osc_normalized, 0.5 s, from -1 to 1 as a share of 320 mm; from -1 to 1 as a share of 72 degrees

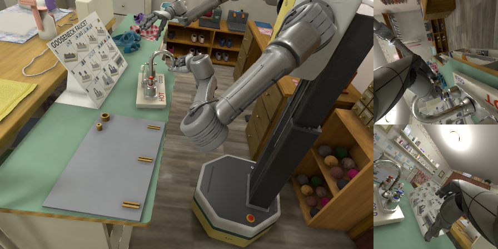R 698 -210 1031, 27 55 -79, 35 70 62, 104, tips 9 -10 133, 25 112 135, 6 113 135, -11 113 131. L 511 0 978, 86 -18 -47, 20 98 0, 9, tips 15 -32 134, 17 -67 135, 7 -48 69, -11 -45 61. Base. Camera 273 934 1479, 11 -75 -66, -96 -25 12

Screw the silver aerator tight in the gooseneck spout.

[0.000, -0.001, -0.001, 0.000, 0.000, 0.000, -1.00, 0.000, 0.000, 0.000, 0.000, 0.000, 0.000, 0.000, 0.000, 0.000, 0.000, 0.000, 0.000, 0.007, -0.004, -0.001, -0.004, 0.001, 0.526, 1.00, -0.003, -0.002, 0.000, 0.000, 0.000, 0.000, 0.000, -0.003, 0.000, 0.000, -0.003, -0.002, 0.000, 0.000, 0.000]
